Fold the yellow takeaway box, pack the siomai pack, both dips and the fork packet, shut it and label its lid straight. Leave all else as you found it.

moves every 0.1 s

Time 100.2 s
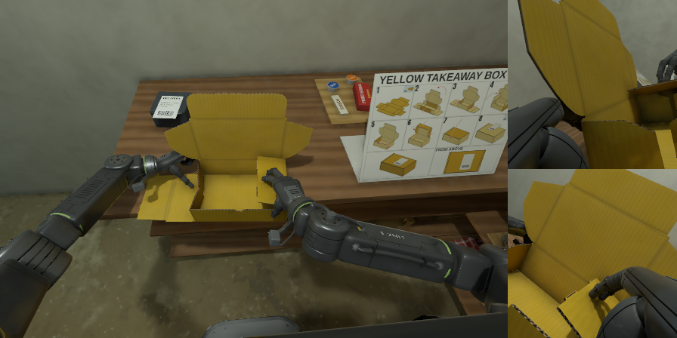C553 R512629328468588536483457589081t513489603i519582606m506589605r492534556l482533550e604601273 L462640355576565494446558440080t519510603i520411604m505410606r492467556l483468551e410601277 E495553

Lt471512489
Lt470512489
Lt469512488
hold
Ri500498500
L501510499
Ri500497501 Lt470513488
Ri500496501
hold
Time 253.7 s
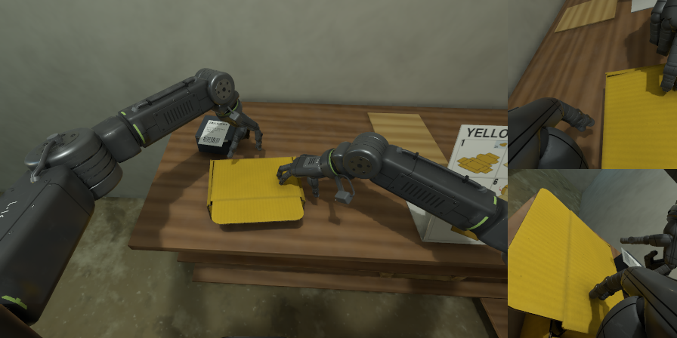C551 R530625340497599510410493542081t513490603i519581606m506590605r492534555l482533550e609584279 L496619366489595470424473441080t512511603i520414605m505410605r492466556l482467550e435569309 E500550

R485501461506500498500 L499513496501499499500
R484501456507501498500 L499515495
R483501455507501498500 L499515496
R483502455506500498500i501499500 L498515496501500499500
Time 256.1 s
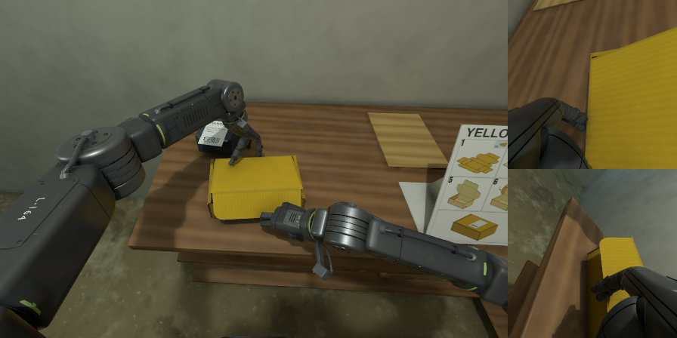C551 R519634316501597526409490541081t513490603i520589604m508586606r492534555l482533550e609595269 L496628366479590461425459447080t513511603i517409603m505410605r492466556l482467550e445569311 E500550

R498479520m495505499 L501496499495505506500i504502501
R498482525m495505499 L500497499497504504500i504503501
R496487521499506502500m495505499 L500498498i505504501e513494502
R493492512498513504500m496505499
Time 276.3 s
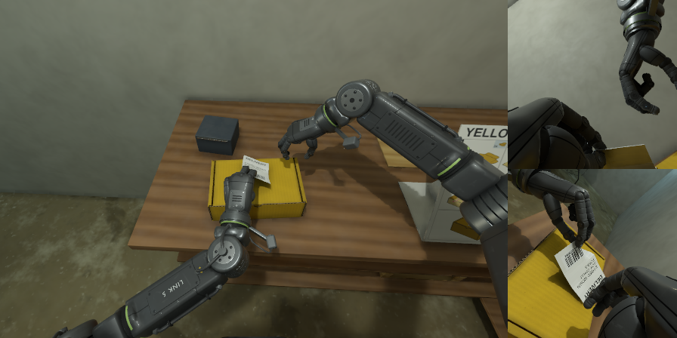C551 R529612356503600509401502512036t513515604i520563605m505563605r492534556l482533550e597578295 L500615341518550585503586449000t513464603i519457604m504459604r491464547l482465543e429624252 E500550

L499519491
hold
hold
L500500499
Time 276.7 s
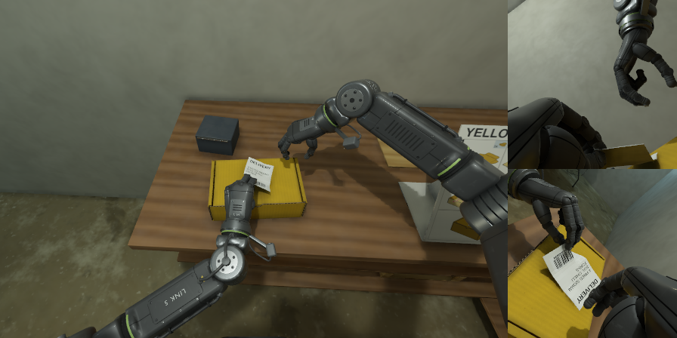C551 R529612356503600509401502512036t513515604i520563605m505563605r492534556l482533550e597578295 L500620339518548586504587451000t513464603i519457604m506458604r491464547l482465543e429624249 E500550

hold
hold
L500501499500496496500
L500502498500491490500
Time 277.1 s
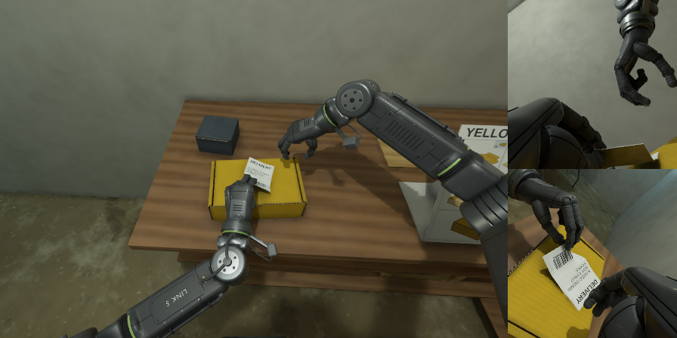C551 R529612356503600509401502512036t513515604i520563605m505563605r492534556l482533550e598578295 L501621339517548586507587451000t513464603i519457604m506458604r491464547l482465543e430624249 E500550

L500503498500488486500
L501503497500486485500t498492497
L501503497500486485500
L501504497500486485500
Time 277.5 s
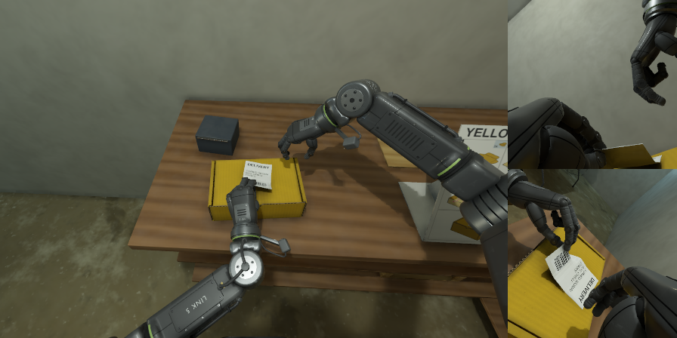C551 R529612356503600509401502512036t513515604i520563605m505563605r492534556l482533550e597578295 L501622339512545588527584453000t513464603i519457604m506458604r491464547l482465543e439627246 E500550

L500507496501490489500
L500510495501494494500
L499509496
L499506498i499504499m499506497
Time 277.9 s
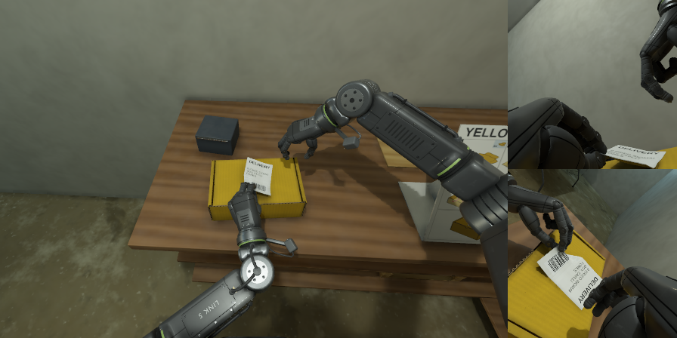C551 R529612356503600509401502512036t513515604i520563605m505563605r492534556l482533550e597578295 L501624338508543590540581457000t513464603i519457604m506455605r491464547l482465543e444627245 E500550

Lt499494497i500503499
L499500499501500500500t500492496m499508496
L499499499t500495498i500500501m499506497
hold
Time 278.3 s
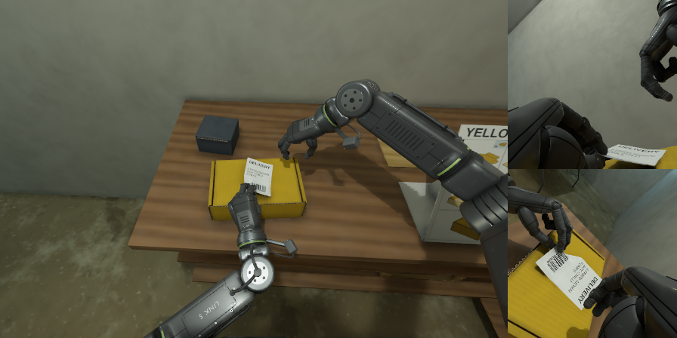C551 R529612356503600509401502512036t513515604i520563605m505563605r492534556l482533550e597578295 L501625337508543590540581458000t512465603i520458604m506456605r491464547l482465543e444627244 E500550

Li500499500
L503500498499496500500t501494498i499502499
L507501496499492500500
L510501495500488500500
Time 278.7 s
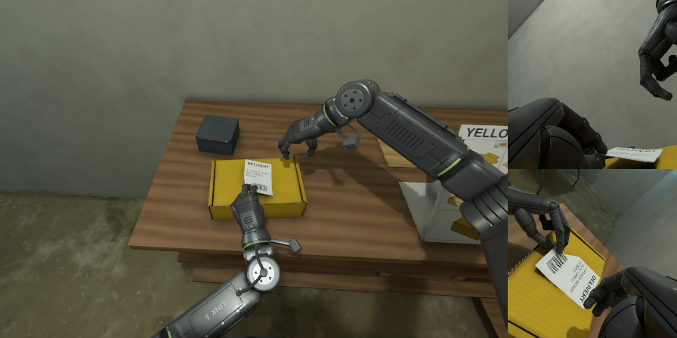C551 R529612356503600509401502512036t513515604i520563605m505563605r492534556l482533550e598578295 L502625337503543590542581460000t512465603i519457605m505456605r491464547l482465543e447628244 E500550

L511501494500487500500e537500494
L509500495500490500500e531499493
hold
hold
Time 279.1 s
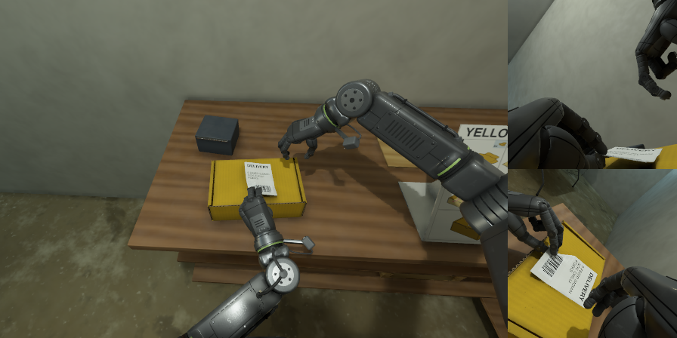C551 R529612356503600509401502512036t513515604i520563605m505563605r492534556l482533550e597578295 L504625336493543590546581465000t512465603i519457605m505456605r491464547l482465543e457627242 E500550

hold
hold
L499500500
R495502499 L498500500500501500500
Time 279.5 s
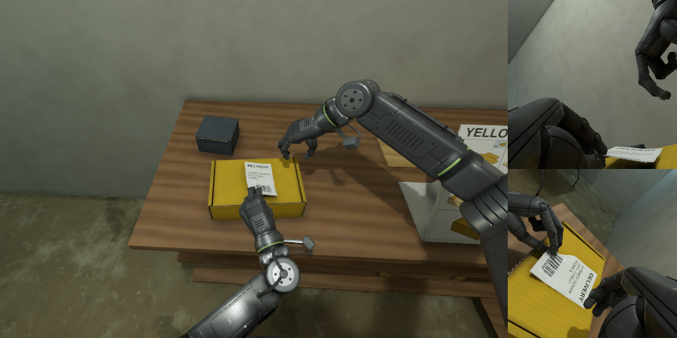C551 R529612356503600509401502512036t513515604i520563605m505563605r492534556l482533550e597578295 L505625336493543590546581465000t512465603i519457605m505456605r491464547l482465543e457627242 E500550

R483511500 L496500501500503500500
R472519501500501500500 L495500501500504500500
R467525502 Lt502493498i500503499m500507498
R471526501 L497500500t502491497i500504498m499507497
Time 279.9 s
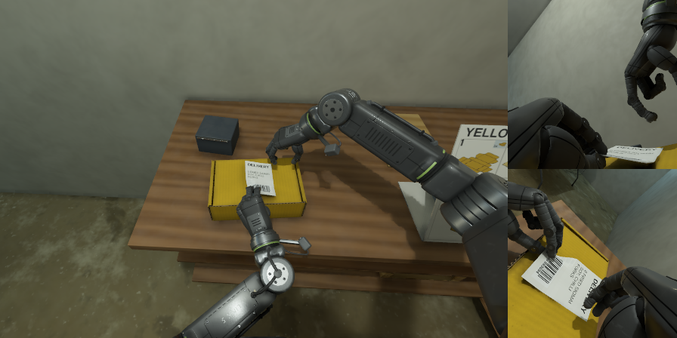C551 R520619356503600508401502512036t513515604i520563605m505563605r492534556l482533550e592581297 L504625336496543590545581463000t512465603i519458604m506456606r491464547l482465543e455628242 E500550

R481525500
R490522499 Lt502490496i499503499m499508496
R496517499 Li499502499
R498512499
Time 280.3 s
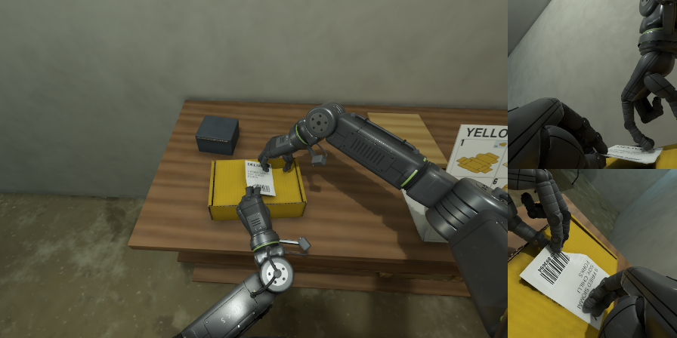C551 R517626357503600508401502513036t513515604i520563605m505563605r492534556l482533550e588584298 L504625336496543590545581463000t513465603i520458604m505456606r491464547l482465543e455628242 E500550

R499508499
R499506499
R500506499
Li499504498
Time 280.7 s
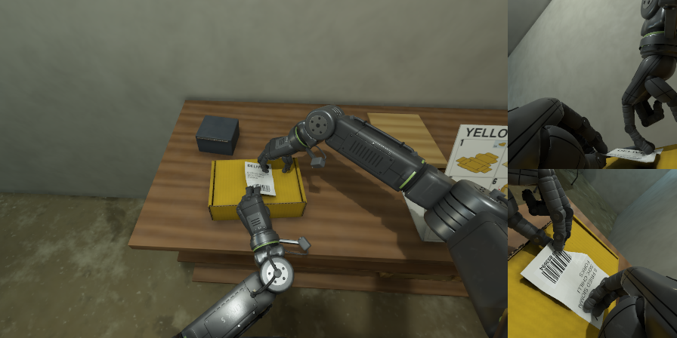C551 R516627357502600509401501513035t513515604i520562605m505563605r492534556l482533550e588585298 L504625337496543590545582463000t513464603i520457604m505456606r491464547l482465543e455628243 E500550

Ri500502500 Lm499509495
Ri500502501
Lt502490496i499503499
Ri501503501 L499499499t501494498i499502500m501505498
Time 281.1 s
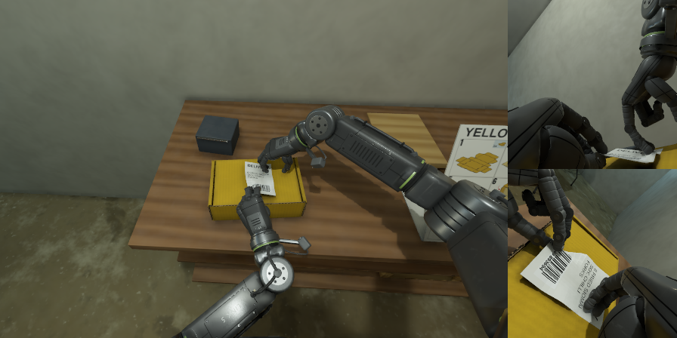C551 R516627357501600509401500513035t513515604i519562605m505563605r492534556l482533550e588586298 L504625337496543590545582463000t513464603i520457604m503457605r491464547l482465543e455628243 E500550

L499497499t500499500i500501500m501501500
L499496499t500501500i500499499m500499500
Lt500501500m500498500
Ri500504501 Lt500502500i500497500m500497500
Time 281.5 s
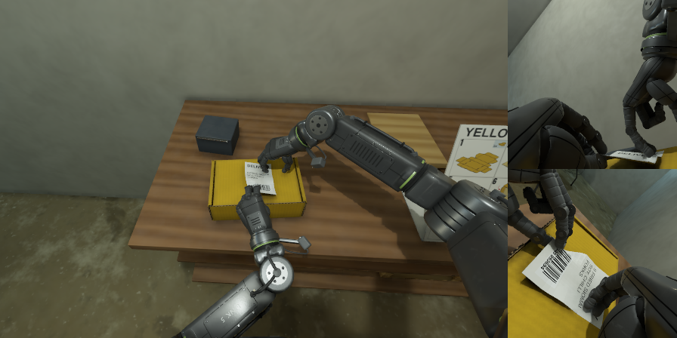C551 R516627357501600509401500513035t513515604i520563605m505563605r492534556l482533550e588586298 L503624337496543590545581463000t513466604i520457603m504455605r491464547l482465543e455628243 E500550

Lt500502499i500497500m500496500
Lt500508500i501493501m500491500r500500501l500500501
Lt500509500i500493501r500501503l501502503
R500505499 Lt500509500i500494501m501495500r501503504l501502504
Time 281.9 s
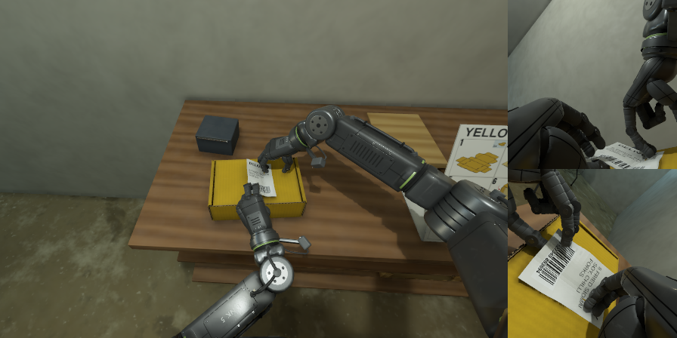C551 R516627357501600509401500513035t513515604i520563605m505563605r492534556l482533550e588586298 L503624337496543590545581463013t513474604i520449605m504447605r491465549l482466545e455628243 E500550

Ri501505502 Lt500507501i500496501r500501505l500501502
Ll500500501
Lr500499503l500500501
Lr500500502
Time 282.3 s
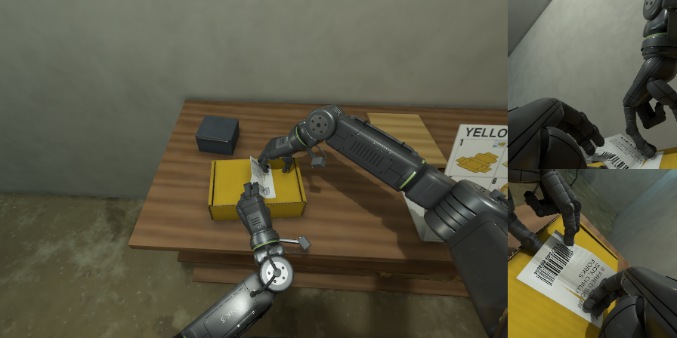C551 R516627357501600509401500513035t513515604i520562606m505563605r492534556l482533550e588585298 L503624337496543590545581463019t513478605i520447605m505447605r492466554l482467547e455628243 E500550

L499500497t499501500r500500502l500500501
Ri501506500 L499500490l500500501
L496499484500501500500t500497500l500500501
L489496479499504503500t500496500l501500501
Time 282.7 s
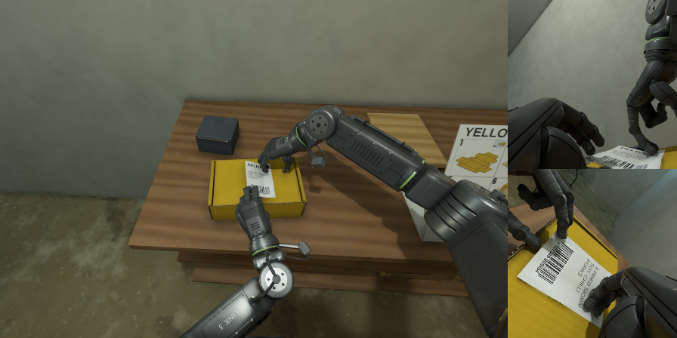C551 R516627357501600509401500513036t513515604i520563605m505563605r492534556l482533550e588585298 L503624333497543590544581463019t512478605i520447605m505447605r492466555l482467548e454628241 E500550

L480490478497508506500l501500501
L471484477495513509500t500498500
L465479478494516511500l500500501
L462476479495518513500
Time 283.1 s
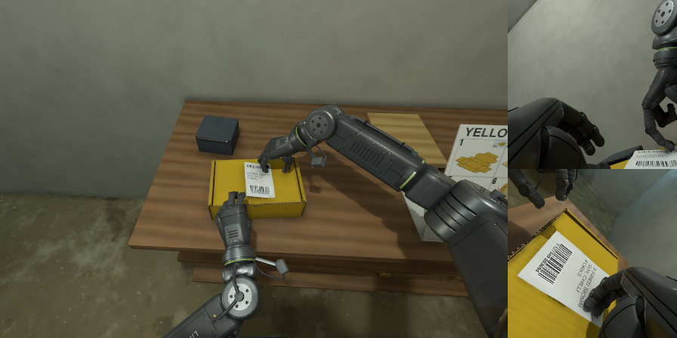C551 R517627357501600509401500513036t513515604i520563605m505563605r492534556l482533550e588585298 L493619325506549587528583451016t512475605i520447605m505447605r492466555l482467549e438627233 E500550

L466478482496517512500
L479486488498511508500
Ri501506501
hold
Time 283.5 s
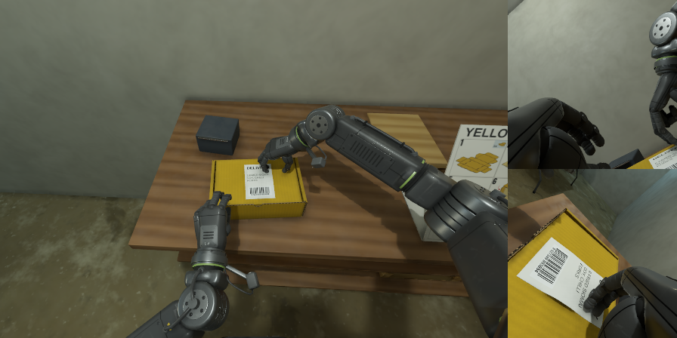C551 R517627357501600509401500513035t513515604i520563605m505563605r492534556l482533550e588586298 L487614321512553584514583446016t512475605i520447605m505447605r492466555l482467550e423623229 E500550

L500499500
hold
R498502499
R495494498501500497500
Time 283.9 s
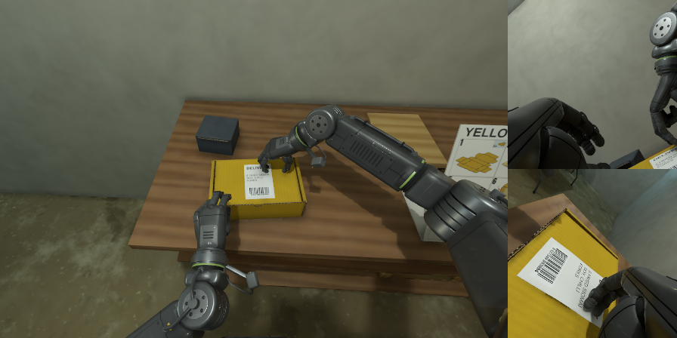C551 R517627357501600509401500513036t513515604i520563605m505563605r492534556l482533550e588585298 L487614321512552584514583446016t512475605i520447605m505447605r492466555l482467550e422623229 E500550

R488487498i501507501e495491508
R476485498i500504500
R469490498501500498500i499497499
R471502498i499495499
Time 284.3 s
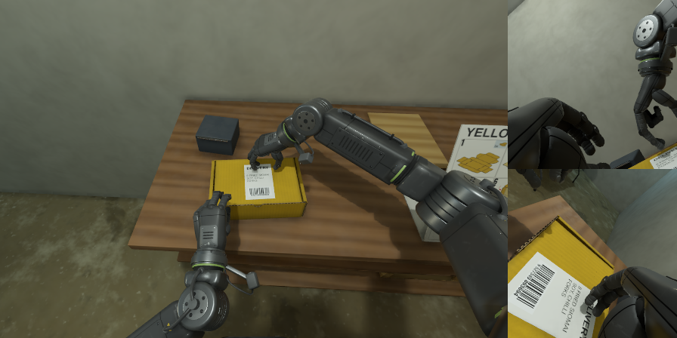C551 R509623356505599510401503513038t513515604i520567605m505563605r492534556l482533550e585583301 L487614320512552584514583446016t512475605i520447605m505447605r492466555l482467550e423623229 E500550

R479510499
R489515499i500497500
R496510496
R500497491i500499500
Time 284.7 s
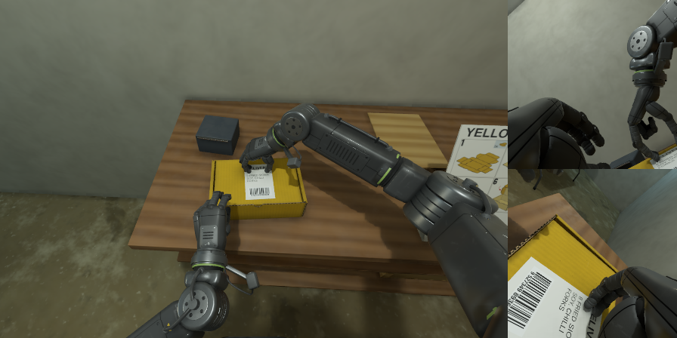C551 R505627356505599510401503513036t513515604i519563605m505563605r492534556l482533550e580585302 L487614321512552584514583446016t512475605i520447605m505447605r492466555l482467550e423623229 E500550

R502491484
R502495478 L500500499
R501503477
R501510484
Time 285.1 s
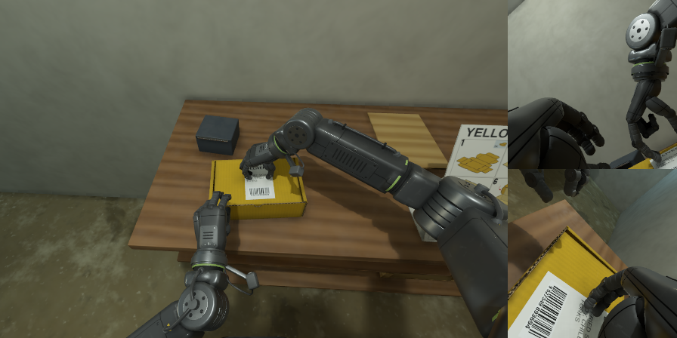C551 R505626349505599510401504513036t513515604i520563605m505563605r492534556l482533550e584585299 L487614320512552584514583446016t512475605i520447605m505447605r492466555l482467550e422623229 E500550

R501511492499500502500
R501507498497500507500
R502506499496499510500
R502505500
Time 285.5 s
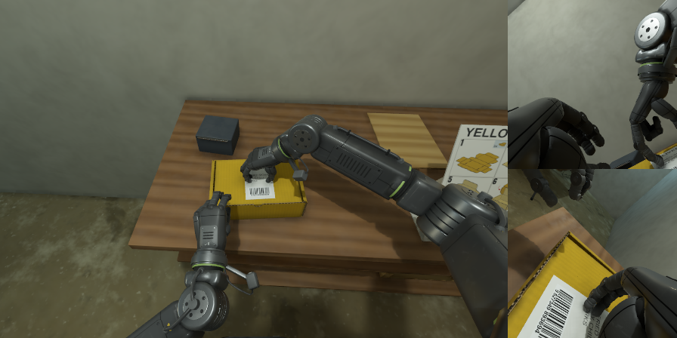C551 R505627349497600507401496512036t512515604i520563605m505563605r492534556l482533550e586588298 L487614321512552584514583446016t512475605i520447605m505447605r492466555l482467550e423623229 E500550

hold
R501505500499500501500
R500505500
Rt501499501
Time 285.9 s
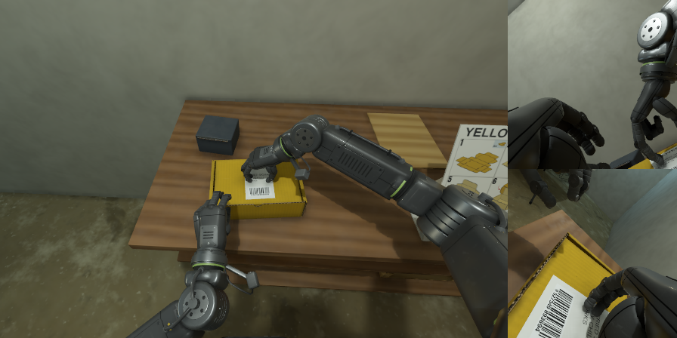C551 R505627349496600506401495512035t512515604i520563605m505563605r492534556l482533550e586588298 L487614321512552584514583446016t512475605i520447605m505447605r492466555l482467550e423623229 E500550

R500503499501500499500
R499496496502500495500
R499490491503501493500
R499488482503501494500
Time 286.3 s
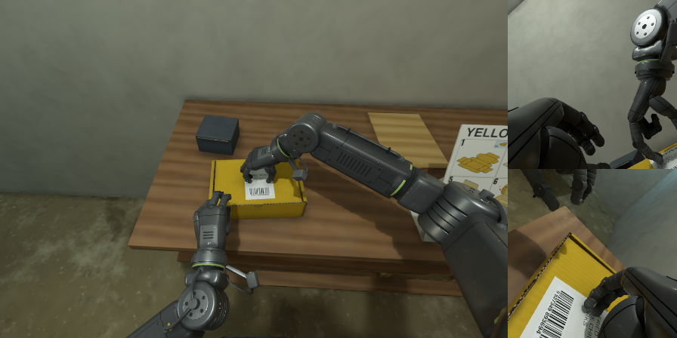C551 R505626347502600508401501513036t513515605i520563605m505563605r492534556l482533550e586587297 L487614321512552584514583446016t512475605i520447605m505447605r492466555l482467550e423623228 E500550

R501491476502500496500
R502501475e511499494
R501508481
R501512490500500500500
